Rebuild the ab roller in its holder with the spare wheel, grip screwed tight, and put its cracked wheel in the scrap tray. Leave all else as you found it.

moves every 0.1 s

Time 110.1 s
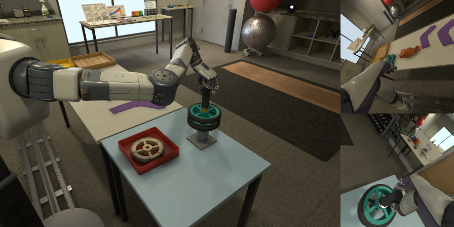C532 R539614480500600501589500454028t514524624i524567625m506567625r490543556l478542551e490577410 L279591542500600500460500408096t515512623i521394624m504394625r487393622l472396602e228591468

R499500501499552500500t502511498i499495499m500495499
R499500501499531500500t501503500i500499500m500499500
Rt501498500i500502500m500501500r500499500
R499500500500502501500t501496500i500504500m500503500
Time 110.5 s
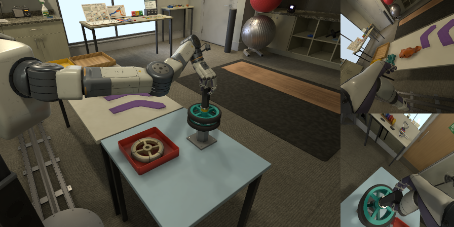C532 R539614480501600500566500424032t514522624i524569626m506569626r490542556l478542551e486576425 L279591542500600500460500408096t515512623i521394624m504394625r487393622l472396602e228591468

Rt501494500i500507500m500507500r500499501l500500501
Rt501495500m500508500r500499504l501498503
Rt501498500m500505500l501498505
Rm500501500r500499507l500499503
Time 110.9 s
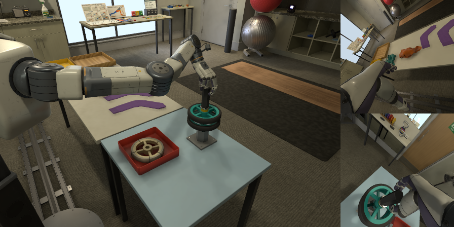C532 R539614480500600500565500424043t515518624i524575626m506576626r490541560l479540554e486576425 L279591542500600500460500408096t515512623i521394624m504394625r487393622l472396602e228591468

R500500499500494500500l500499502
R500499499500486500500r500499504l500500502
R500500498500472501500r500500502
R500500499500457501500l500500502
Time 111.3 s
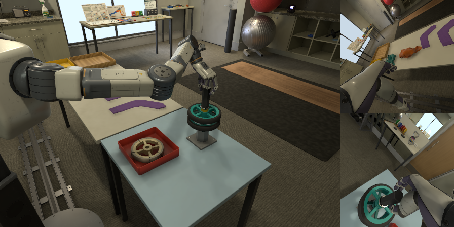C532 R539614480499600500584500445043t515518624i524575626m506576626r490540565l478540557e488577419 L279591542500600500460500408096t515512623i521394624m504394625r487393622l472396602e228591468

R500500499501448500500r500500501e512496444
R500499499501445500500l500500502
R500500499501444500500
R500500500500444500500
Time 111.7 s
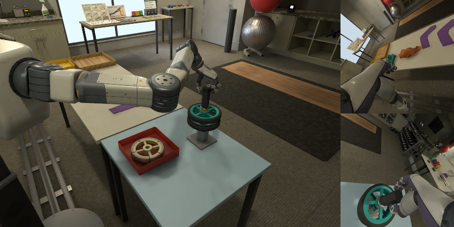C532 R539614480500600499598500520043t515518624i524575626m506576626r490540566l478539559e491575397 L279591542500600500460500408096t515512623i521394624m504394625r487393622l472396602e228591468

R500500500501446500500l501500501
R500499500501448501500
R501499500501450501500
R501499501501452500500
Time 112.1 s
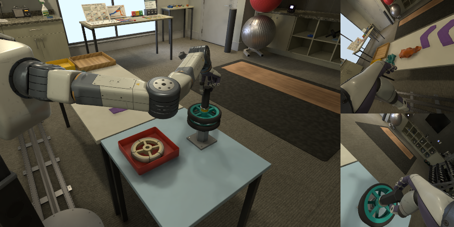C532 R539614480499600499559501581043t515518624i524575626m506576626r490540566l479539559e491573386 L279591542500600500460500408096t515512623i521394624m504394625r487393622l472396602e228591468

R502499501502454500500
R501500500501454500500e501502515
R501501500501454500500t500502500i500497500m500497500
R500500501501454500500t500505500i500494500m500494500
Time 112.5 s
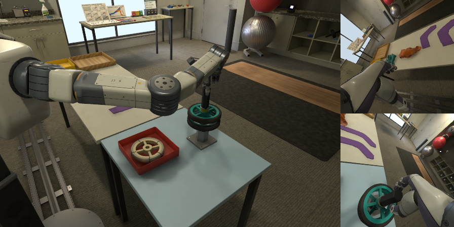C532 R539614480500600500506500600042t515518624i524575626m506575626r490540566l479539559e491574392 L279591542500600500460500408096t515512623i521394624m504394625r487393622l472396602e228591468

R500501501500457500500t500505500i500494500
R500500501500461500500t500505500i500494500m500494500
R499500501500475500500t500504500
Rt500501500i500498500m500499500
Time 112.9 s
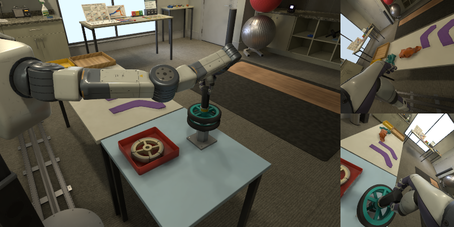C532 R539614480499600500455499589030t515523625i524568626m506568626r490540566l479539559e490574411 L279591542500600500460500408096t515512623i521394624m504394625r487393622l472396602e228591468

R500500498t501513497i499493498m500495498r500500499l500500499
R501500498500503499500t502524492i498488496m500490495r500500497l500500497
R501500499500517499500t502524492i498488496m500489495
R501499500499532500500t502521494i498488497m500490497r500500497l501500497
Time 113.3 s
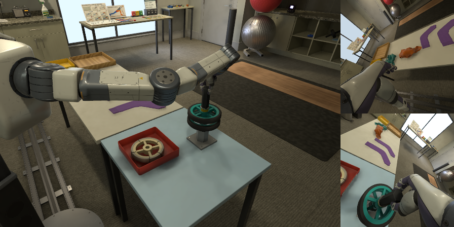C532 R539614480500600500469500595026t514526624i524567625m506567625r490540563l479539557e491575407 L279591542500600500460500408096t515512623i521394624m504394625r487393622l472396602e228591468

R499499499500541500500t503518495i498489497m500491497r500500497l501501498e504499448
R499499499501544500500t503517496i498490498m500492498r500500497l501501498
R499499499501546500500t503515497i499491498m500493498r500500497l500500498
R499499500500546500500t503513497i499492498m500494498r500500497l500500498
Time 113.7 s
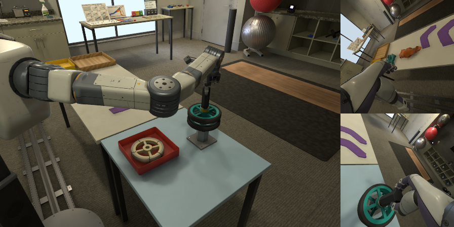C532 R539614480499600500531500595027t514525624i524567626m507567625r491540560l479540554e491574389 L279591542500600500460500408096t515512623i521394624m504394625r487393622l472396602e228591468

R499500500500546500500t502511497i499493498m500495498l500500498
R500500500500546500500t502508499i499495499m499496499r500501498l500501498
R500500501500549500500t502507499m499497499
R500500501499551500500t503508499r499501499
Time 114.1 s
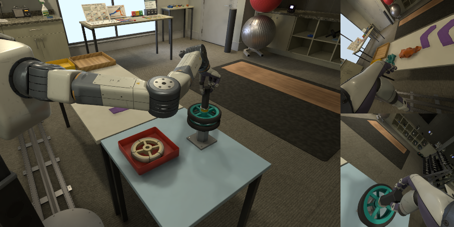C532 R539614480499600500583501556028t514524624i524567626m506567625r491541558l479541552e491573387 L279591542500600500460500408096t515512623i521394624m504394625r487393622l472396602e228591468

R500500501499555500500m500497499r499501499l500501499
R500500501499557499500t503507498r499502499e500505543
R500500501499559499500i499496499
R500500501499559500500t503507499m500498500r500501501l500499501
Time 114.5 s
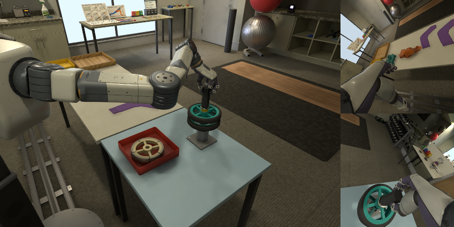C532 R539614480500600501598500479028t515524624i524567626m506566625r490542557l478542551e491575402 L279591542500600500460500408096t515512623i521394624m504394625r487393622l472396602e228591468

R500500501499559500500t503510498i499495498m500497499
R500500501499557500500t502510498i499495499r500501500
R499499501499538500500t501504500i500498500m500499500r500500499l500501499e488494542
Rt501499500i500501500m500501500
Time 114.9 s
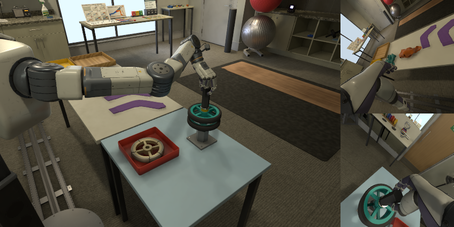C532 R539614480500600500566500425029t514524624i524567626m506567626r490543557l478541551e486576424 L279591542500600500460500408096t515512623i521394624m504394625r487393622l472396602e228591468

Rt501496500i500503500m500503500
R500499499500498501500t501495500i500505500m500505500
R500500500500480501500t501493500i500508500m500508500r500499504l501498503
R500500500500458500500t501496500l500499503
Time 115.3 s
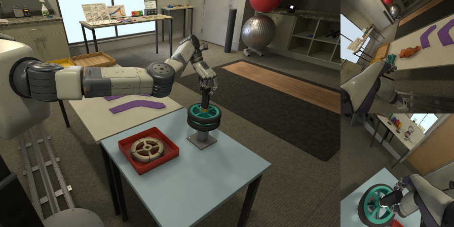C532 R539614480499600500572501431039t515518624i524572626m506572626r490542557l478541552e487575422 L279591542500600500460500408096t515512623i521394624m504394625r487393622l472396602e228591468

R500500499500445500500t500499500i499503500l500499503
R500500498500441500500t500501500r500498504
R500500499500441500500r500498504l501498504
R499500500501441500500t500501500m501500500e503491448
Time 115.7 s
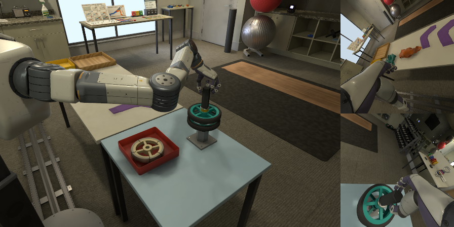C532 R539614480500600499599500514043t515517624i523576626m506576625r490540564l478539556e491575399 L279591542500600500460500408096t515512623i521394624m504394625r487393622l472396602e228591468

R499500501501443501500r500500502
R500500500501445501500l501500502
R501499499501448500500r500501501
R502499499502452500500r500501501
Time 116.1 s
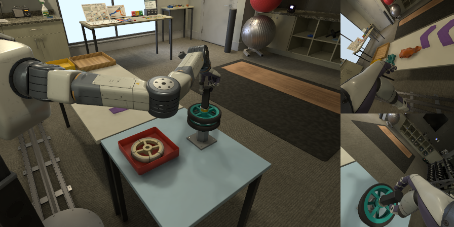C532 R539614480500600499562501579043t515518624i523576626m507576625r490540565l479539559e491573386 L279591542500600500460500408096t515512623i521394624m504394625r487393622l472396602e228591468

R502499500502454500500
R501500501501454500500l500500501
R500500501500454500500t500501500i500498500m500498500
R501500501500455500500t500505500i500494500m500495500
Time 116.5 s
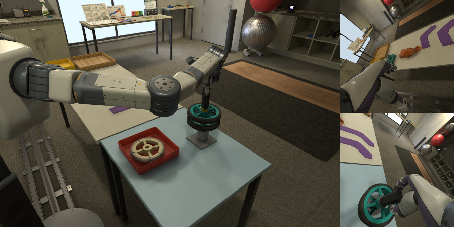C532 R539613480499600499502501600041t515518624i523574626m507575625r490540566l479539560e491575391 L279591542500600500460500408096t515512623i521394624m504394625r487393622l472396602e228591468

R501501501500457500500m500495500
R500501500500459500500t500505500i500494500m500495500
R499500500500471500500t500504500i500499500m500495500
Rt500502499i500497499m500499499
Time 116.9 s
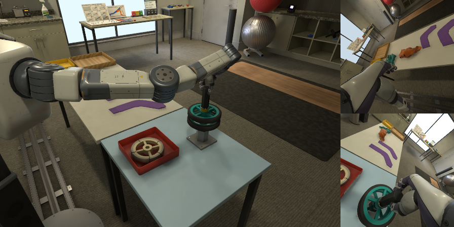C532 R539614480499600500455500590032t516523625i524569626m507569626r490540566l479539560e490574410 L279591542500600500460500408096t515512623i521394624m504394625r487393622l472396602e228591468

Rt501516496i499491498m499493497r500500498l500501498
R501500498500501499500t501519495i499490498m499492497r500500497l501500497
R501500499500512499500t500516496i499492498r500500497l501500497e503502476
R501500500500528500500t501518495i499491497m500492497r500500497l501500497
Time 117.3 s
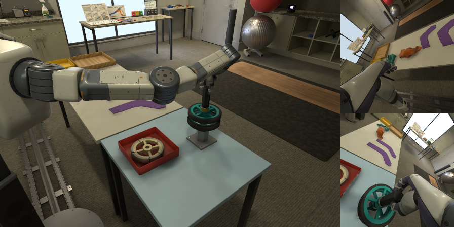C532 R539614480500600500460500592028t515525624i524567625m506568625r490540563l479539557e491574408 L279591542500600500460500408096t515512623i521394624m504394625r487393622l472396602e228591468

R500500499500539500500t502519495m500491497r500500497
R500500499500544500500t502523493i499488497m500489496r500500497l500500498
R500500500501545500500t503524493i498488497m500488496r500500497l500500498
R500500500501546500500l500500498
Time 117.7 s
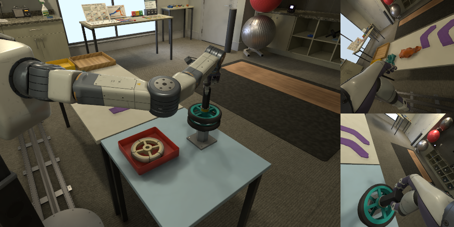C532 R539614480500600500526500597027t514526624i524566625m507568625r490540559l479539554e491574390 L279591542500600500460500408096t515512623i521394624m504394625r487393622l472396602e228591468

R499500500500546500500t503522493i498489497m499489496r500501497l500501498
R500500500500545500500t503518495i498491498m499490497l500501498
R500500500500547500500t503516496i499492498m500491498
R501500501500551501500t502515496m500492498r499501499l500501499
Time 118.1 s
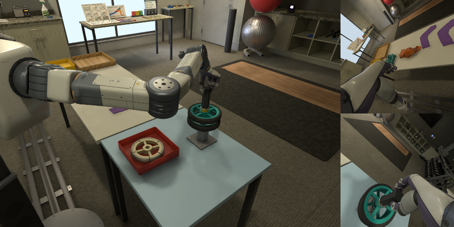C532 R539614480500600500580501561027t515525624i524567625m506568625r490541557l479540552e491573386 L279591542500600500460500408096t515512623i521394624m504394625r487393622l472396602e228591468

R501500501500555500500t502514497i499492498
R501500501500557500500t502513497i498493498m500493498r500501499l500501499e500506539
R500500500499558500500t502512497m500494498r500501499
R500500500499559500500t502511497i499495498
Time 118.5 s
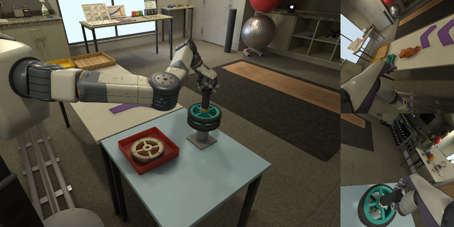C532 R539614480500600501600500495028t515525624i524567625m506568625r490542556l478541551e491576401 L279591542500600500460500408096t515512623i521394624m504394625r487393622l472396602e228591468

R500500500499559500500m500495498
R500500500499559501500i499495499r500501500e485499563
R499500500499544501500t501505499i499498500m500498499
R498499500499522500500t500499500i500500501m500500501r500499500
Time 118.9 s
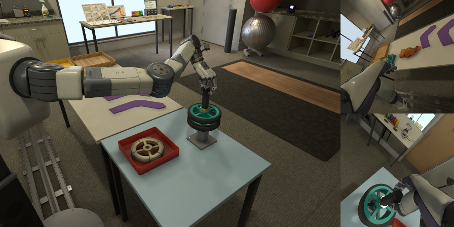C532 R539614480500600500566500425029t515524624i524567625m507568625r490543556l478541551e486576424 L279591542500600500460500408096t515512623i521394624m504394625r487393622l472396602e228591468

R499499499t500497500i500502500m500502500r500499500
Rt500496500i500504500m500504500
Rt500494500i500508499m500507499r500499502l500499502
Ri500507500r500499504l501498505
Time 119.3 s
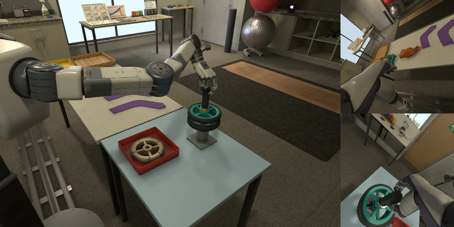C532 R539613480500600500565500424040t515519624i524573625m507574625r490541557l478541552e486576425 L279591542500600500460500408096t515512623i521394624m504394625r487393622l472396602e228591468

Rt500498500i500504500m500503500l500499504
Rr500499506
Rl500500502
R500500500500495500500r500500504
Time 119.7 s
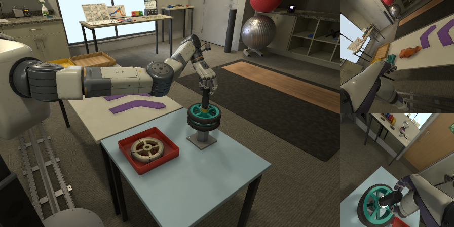C532 R539614480500600500566500425043t515518624i524575625m507576625r490540564l478540556e486576425 L279591542500600500460500408096t515512623i521394624m504394625r487393622l472396602e228591468

R500500500500488500500r500500502
R501500500501474500500r500500502l500500502
R501500499501458500500e513499454
R500500498500448500500
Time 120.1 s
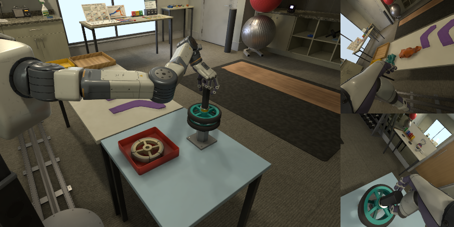C532 R539614480500600500592500460043t515518624i524575625m507576625r490540566l478540558e489577414 L279591542500600500460500408096t515512623i521394624m504394625r487393622l472396602e228591468

R499500498500445500500l501500501
R500500500501444501500
R500500501501444501500
R500499501501446500500l500499501
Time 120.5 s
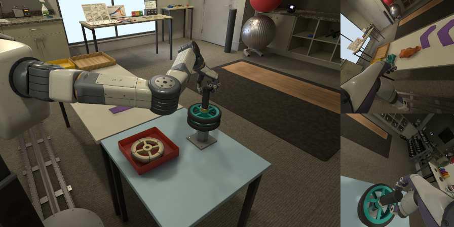C532 R539614480499600499593501537043t515518624i524575625m507576625r490540566l479540559e491575393 L279591542500600500460500408096t515512623i521394624m504394625r487393622l472396602e228591468

R500499500501448500500
R501499499501449500500
R501499500501452500500e500495493
R501499500501453500500
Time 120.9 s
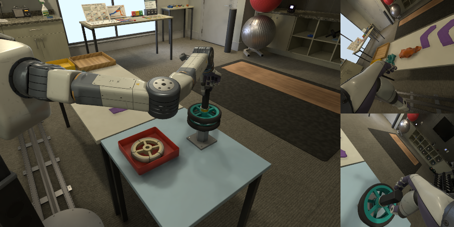C532 R539614480500600499547501588043t515518624i524575625m507576625r490540566l479539559e491573386 L279591542500600500460500408096t515512623i521394624m504394625r487393622l472396602e228591468

R501499501501454500500
R501500501501454500500t500501500i500499500m500499500
R501501501501455500500t500505500i500495500m500495500
R501501500501456500500
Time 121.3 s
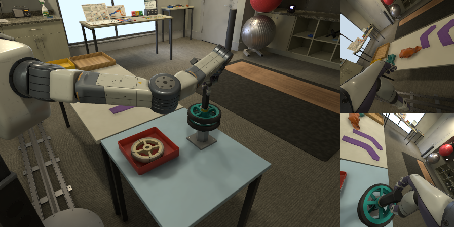C532 R539614480500600500485500599037t515520624i524573625m507573625r490540566l479539559e491575395 L279591542500600500460500408096t515512623i521394624m504394625r487393622l472396602e228591468

R500500500500459500500i500495500m500495500
R499499501500473500500t500503500i500495500m500495500
Rt500508500i500495500m500495500
Rt500502500i499500500m500495500
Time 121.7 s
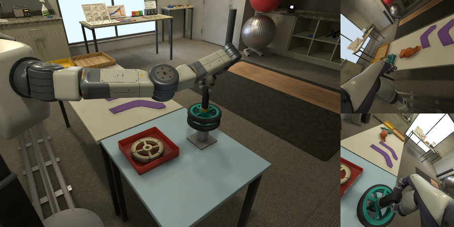C532 R539614480499600500455499589030t515523624i524569626m507568625r490540566l479539559e490574411 L279591542500600500460500408096t515512623i521394624m504394625r487393622l472396602e228591468

Rt500501500i500499500m500499500
Rt501515496i499491498m499493497r500500499l500501499
R500501500t503532489i498482495m499485493r500500497l501500497
Rt505544480i497476491m499478490l501500497
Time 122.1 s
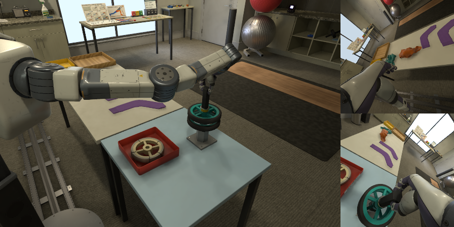C532 R539614480499600500455500589027t515525624i523568625m506567625r490540564l479539558e490574411 L279591542500600500460500408096t515512623i521394624m504394625r487393622l472396602e228591468

Rt505542480m499479490r500500497l501501497
Rt505543480i497476491m499478490r500500497l501501497
Rr500500497
R501500500500501500500t504540482i497477492m498479491r500500497l500500498
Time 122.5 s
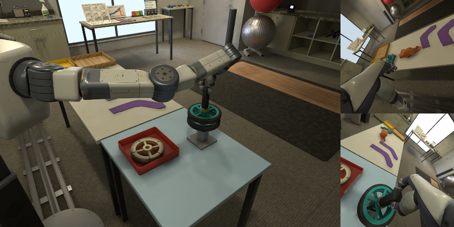C532 R539614480499600500456500590026t515526624i523567625m508567625r491540561l479540554e490574411 L279591542500600500460500408096t515512623i521394624m504394625r487393622l472396602e228591468

R501500499500507500500t504537484i498479493m497481492r500500497l500500498
R501500499500516499500t504535486i498481494m498482493l500500498
R500500499500530499500t505533487i498482494m499483493r500501498l500501498
R500500499500543500500t504530489i498483495m499484494e503498447
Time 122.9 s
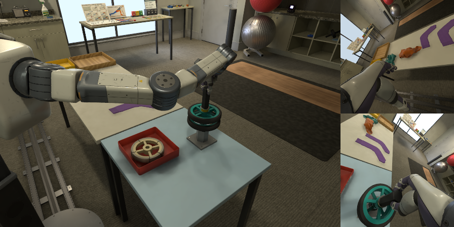C532 R539614480501600500485501599027t514525624i524567625m506567625r491540558l479541552e491576401 L279591542500600500460500408096t515512623i521394624m504394625r487393622l472396602e228591468

R500500499500548500500t504529490i498484495r499501499
R499500500501547500500m500485494r499501499l500501499
R499500500501546500500t504528490
R500500500500545500500r500501499
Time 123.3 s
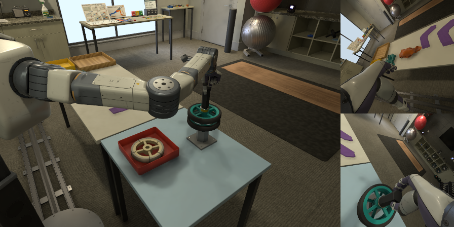C532 R539614480500600500549500587027t514525624i524567625m507567625r490541557l478542551e491573386 L279591542500600500460500408096t515512623i521394624m504394625r487393622l472396602e228591468

R500500500500546500500r500502499
R500501501500548500500t504530489m498484494
R500501501500552500500t505531489i497483495
R500500501500554500500
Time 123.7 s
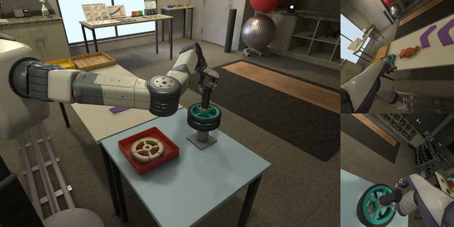C532 R539614480500600500593500536027t515525624i523567625m506567625r490543556l478542551e491574389 L279591542500600500460500408096t515512623i521394624m504394625r487393622l472396602e228591468

R500500501500553500500
R501500501500543500500e499502538
R500500500500532500500
R500500499500526501500
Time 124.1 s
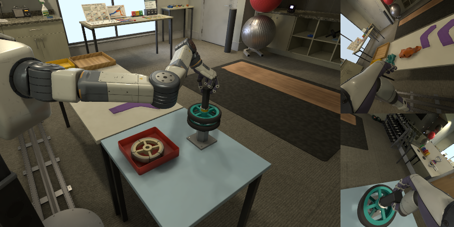C532 R539614480501600501598499481027t511525624i523566625m506567626r490543556l478542551e491575403 L279591542500600500460500408096t515512623i521394624m504394625r487393622l472396602e228591468

R500500499499524501500t509530489i499486495
R500500499499524501500
R499500500500523500500t511529490i498487496
R500499501500518500500t511528491m500488495
